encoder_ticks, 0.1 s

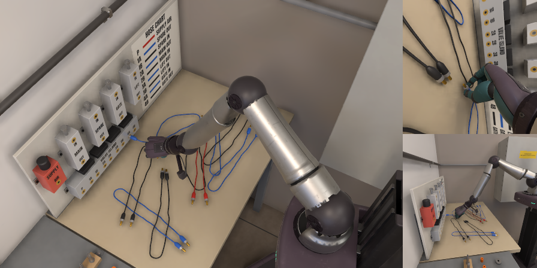R joints 37 66 14 88 -10 -18 -57, 631 -262 19, 19 -49 -85, 93 36 0, 1, tips 15 36 125, 16 59 126, 6 45 63, -10 43 56, -22 42 51. Torso joints 791. Base. Camera 245 507 1280, 16 -57 -80, -96 -27 0
2464,2801,2208,3044,1932,1842,1399,1,15,36,125,16,59,126,6,45,63,-10,43,56,-22,42,51,791,0,0,2048

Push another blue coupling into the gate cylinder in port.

2493,2774,2214,3137,1929,1782,1383,1,16,45,123,17,49,124,6,44,65,-10,42,58,-21,41,51,792,0,0,2048
